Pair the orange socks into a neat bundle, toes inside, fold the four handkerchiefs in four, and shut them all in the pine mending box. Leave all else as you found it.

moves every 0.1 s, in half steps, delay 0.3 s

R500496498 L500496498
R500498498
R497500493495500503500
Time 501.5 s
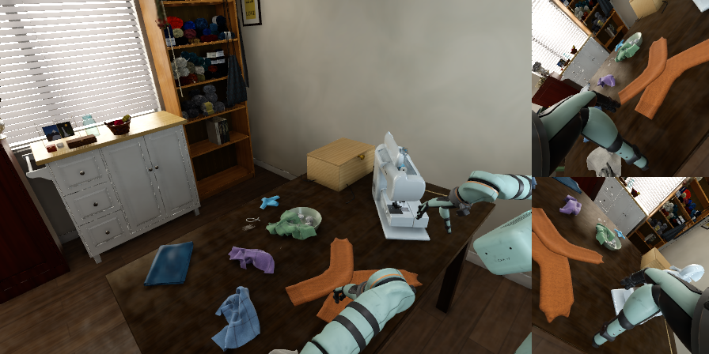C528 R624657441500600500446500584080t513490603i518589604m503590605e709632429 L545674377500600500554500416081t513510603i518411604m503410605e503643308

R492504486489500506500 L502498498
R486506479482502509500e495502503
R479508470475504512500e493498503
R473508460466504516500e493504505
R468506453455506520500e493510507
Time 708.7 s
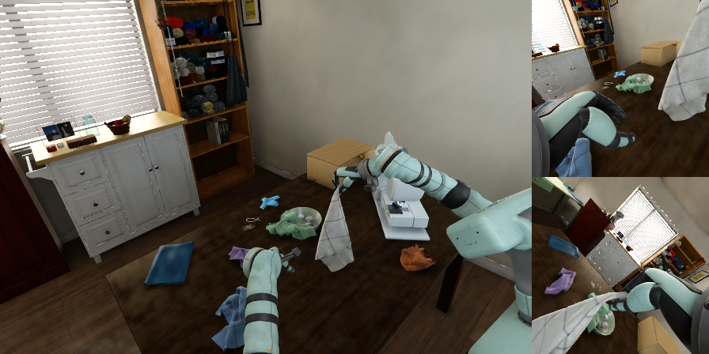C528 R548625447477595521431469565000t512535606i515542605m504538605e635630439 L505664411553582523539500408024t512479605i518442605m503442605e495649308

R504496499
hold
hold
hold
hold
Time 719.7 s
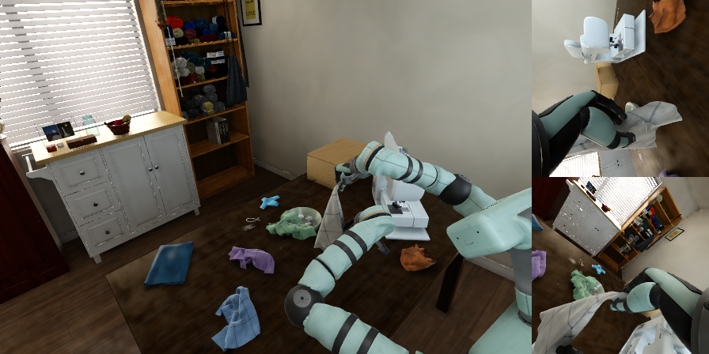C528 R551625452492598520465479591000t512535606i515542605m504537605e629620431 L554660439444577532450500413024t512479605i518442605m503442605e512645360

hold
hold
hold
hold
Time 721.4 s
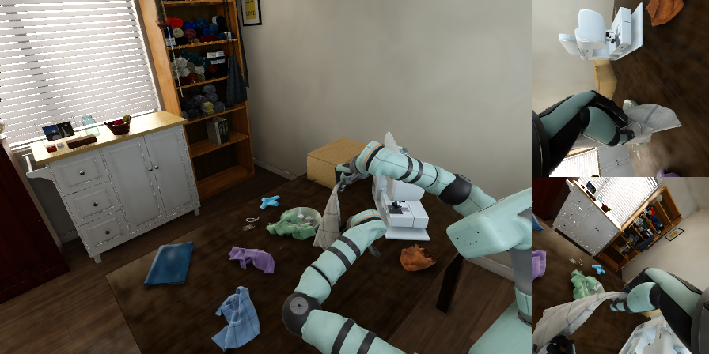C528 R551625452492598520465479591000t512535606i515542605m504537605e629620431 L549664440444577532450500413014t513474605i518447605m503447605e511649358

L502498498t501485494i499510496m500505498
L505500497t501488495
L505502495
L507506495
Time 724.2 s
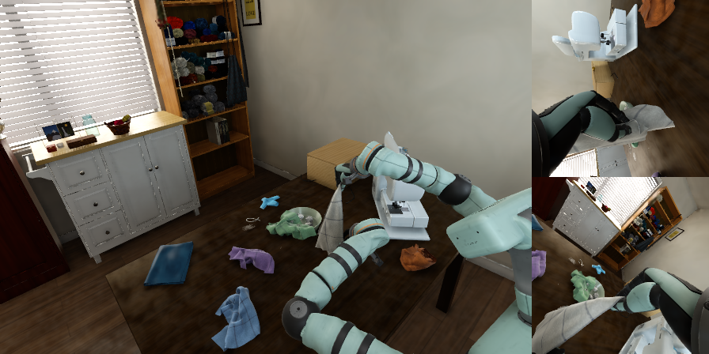C528 R551625452492598520465479591000t512535606i515542605m504537605e629620431 L551670439444577532450500413000t512466604i517454605m503453605e510652358

Lt500501500i500499500m500499500
Lt500504501i501496501m500497500
Lt500507501i501494501m500495500
Lt500506500m500495500
Li500497500
hold
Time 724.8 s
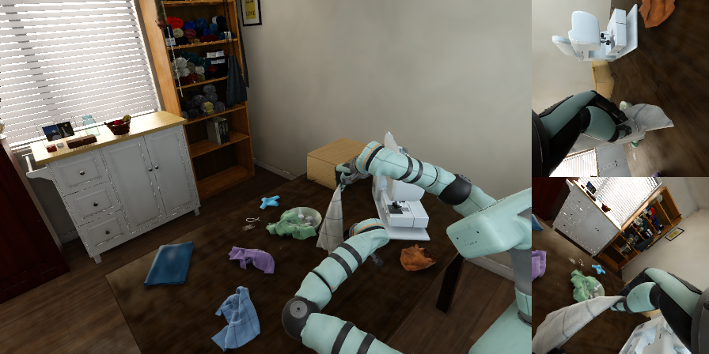C528 R551625452492598520465479591000t512535606i515542605m504537605e629620431 L551670439444577532450500413002t512468604i517453605m503452605e510652358

hold
hold
L502498500
hold
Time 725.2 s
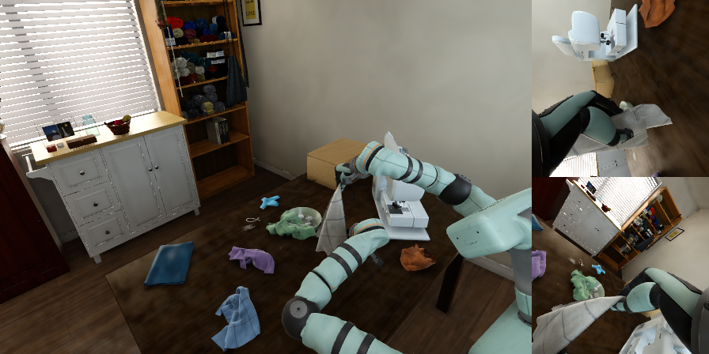C528 R551625452492598520465479591000t512535606i515542605m504537605e629620431 L551670439444577532450500413013t512473604i518448606m503447605e510652358

L502502500
L504504501
L504508499
L505510497
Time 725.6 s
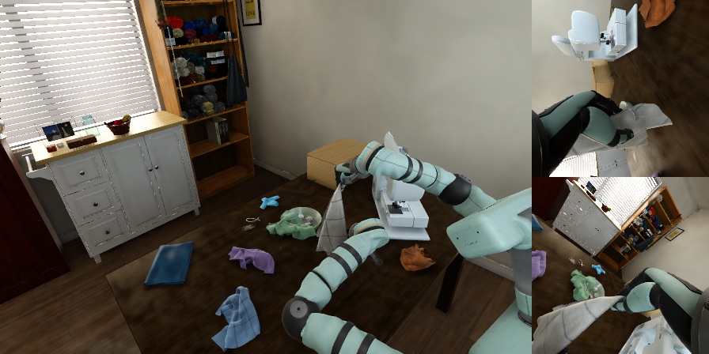C528 R551625452492598520465479591000t512535606i515542605m504537605e629620431 L551670439444577532450500413013t512473604i518448606m503447605e511652358

L507512495
L507510495
L507510497
L507510497
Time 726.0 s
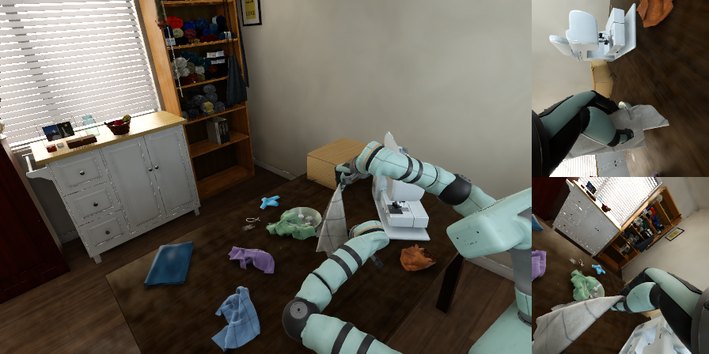C528 R551625452492598520465479591000t512535606i515542605m504537605e629620431 L552673439444577532450500413013t512473604i518448606m503447605e511654358

L505508495
L505506495
L505502497
hold
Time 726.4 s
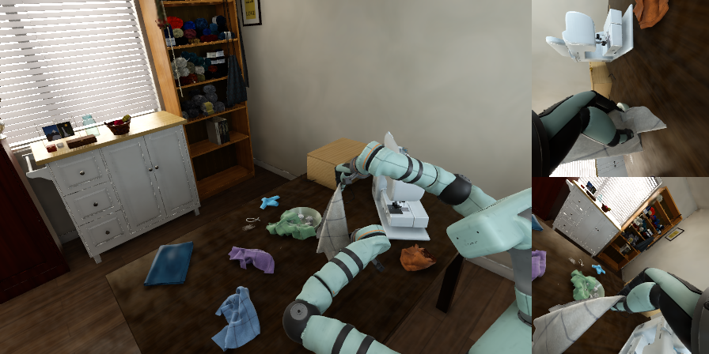C528 R551625452492598520465479591000t512535606i515542605m504537605e629620431 L553676439444577532450500413013t512473604i518448606m503447605e511656358

hold
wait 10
L505494497
L507490495
L511486496
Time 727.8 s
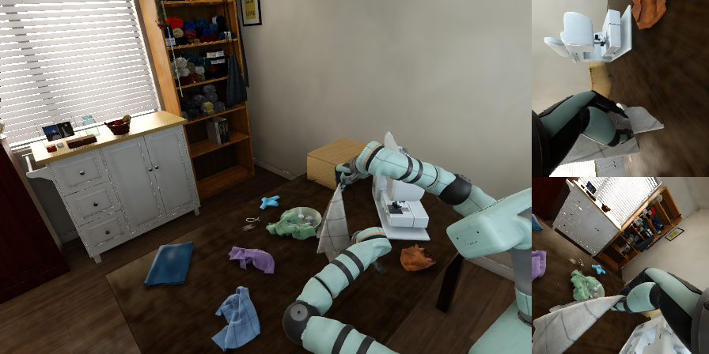C528 R551625452492598520465479591000t512535606i515542605m504537605e629620431 L553677438444577532450500413013t512473604i518448606m503447605e511656358

L511484498
L508486500
L509490498
L507492497
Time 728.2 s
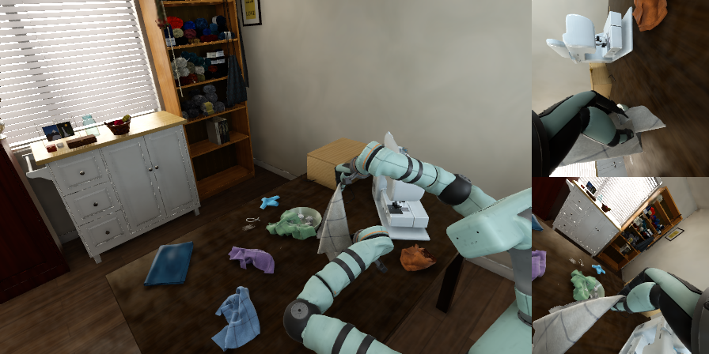C528 R551625452492598520465479591000t512535606i515542605m504537605e629620431 L555675438444577532450500413013t512473604i518448606m503447605e511655358

hold
hold
hold
hold
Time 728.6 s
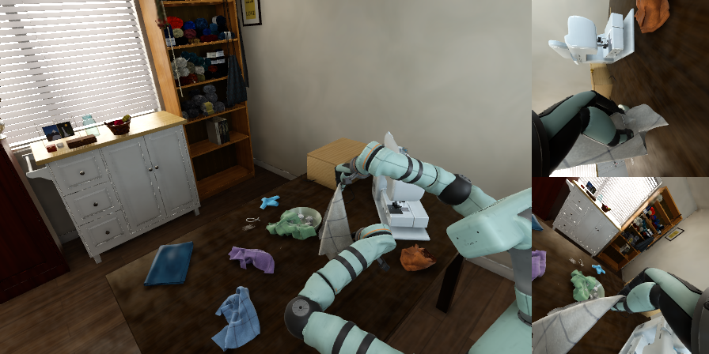C528 R551625452492598520465479591000t512535606i515542605m504537605e629620431 L556674438444577532450500413013t512473604i518448606m503447605e512654359

Lt500496500i500503500m500503500
Li500504499m500505499
Lt501496500i500505499
Lt501494499i500505498m500505498
Lt501494499i500504499m501505498
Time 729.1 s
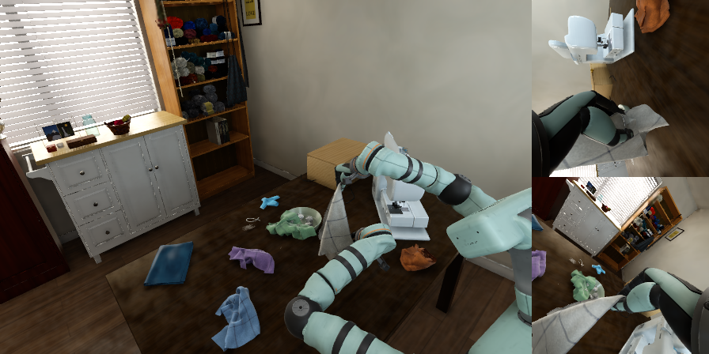C528 R551625452492598520465479591000t512535606i515542605m504537605e629620431 L556674438444577532450500413010t512472604i518449606m503449605e512654359

Li500504499m501505498
hold
Li499504499
hold
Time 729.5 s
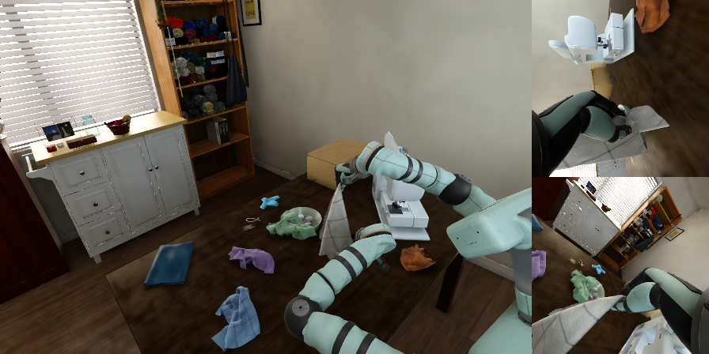C528 R551625452492598520465479591000t512535606i515542605m504537605e629620431 L556674438444577532450500413000t513466604i518454604m504455603e512654359

hold
hold
hold
hold
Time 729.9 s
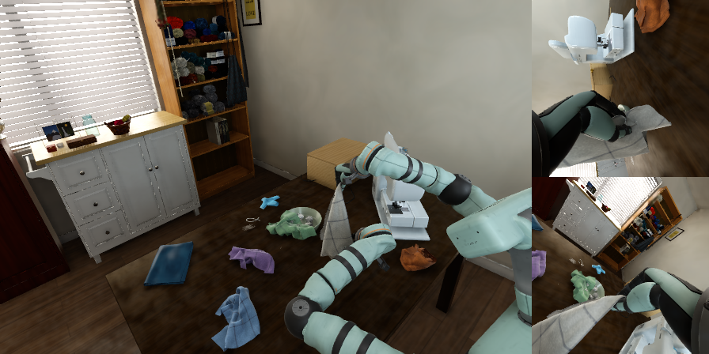C528 R551625452492598520465479591000t512535606i515542605m504537605e629620431 L556674438444577532450500413000t513467604i517455604m504457603e512654359

hold
hold
Li500503499
hold
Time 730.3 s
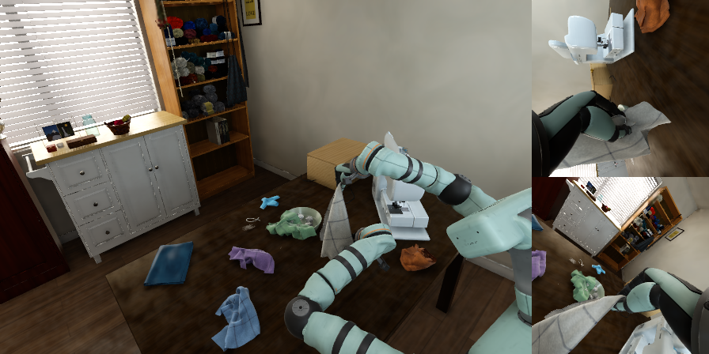C528 R551625452492598520465479591000t512535606i515542605m504537605e629620431 L556674438444577532450500413000t513467604i517456604m504457603e512654359

hold
hold
hold
hold
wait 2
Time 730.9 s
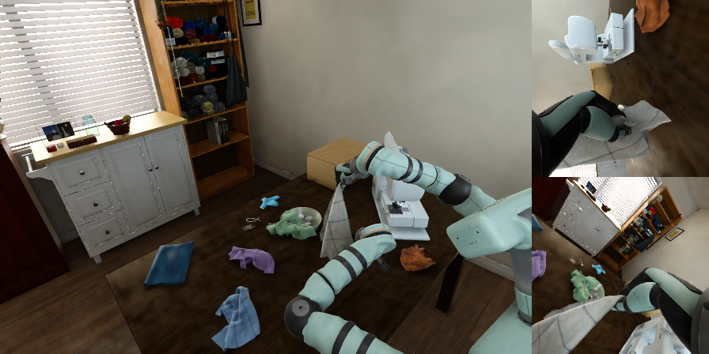C528 R551625452492598520465479591000t512535606i515542605m504537605e629620431 L556674438444577532450500413000t512467604i517456604m504457603e512654359

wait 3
R508502500500496500500 L494496487497504495500
R514504501500492500500 L487494473493506493500
R516506501500490500500 L482490466494506491500
R516508503500490500500 L478486465494506489500
R518508503502488500500 L474484468492508486500
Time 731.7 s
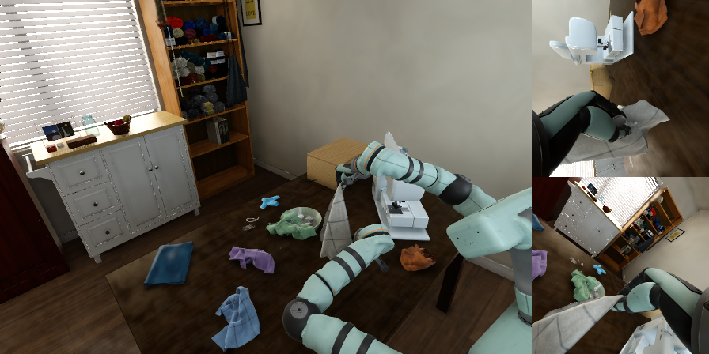C528 R552625452492598520463479591000t512535606i515542605m504537605e629621432 L555674436447578532448500414000t512467604i517456604m504457603e511654358

R520510504502488502500 L471482470491508486500
R520512504500488502500 L467480473489508486500
R522512504500488500500 L462474474489510486500
R522514502500488500500 L458466476489510486500
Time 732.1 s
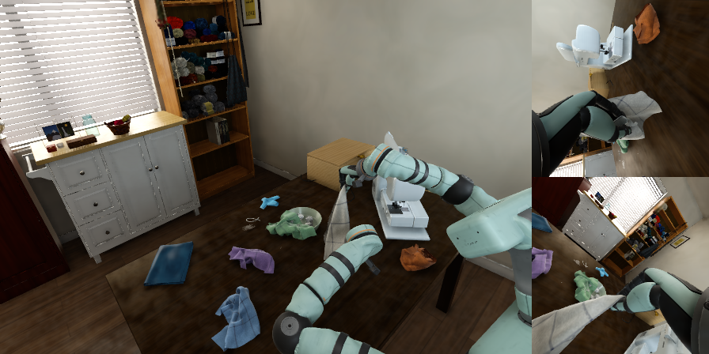C528 R555628453490597520456477587000t512535606i515542605m504537605e634624437 L549672429456584531444501417000t512467604i517456604m504457603e505653349

R522516502502488500500 L455460479489510486500
R524516503502488500500 L456456483489510486500
R524516503500488500500 L460454486488510488500
R520516500500488500500 L467454492488508488500
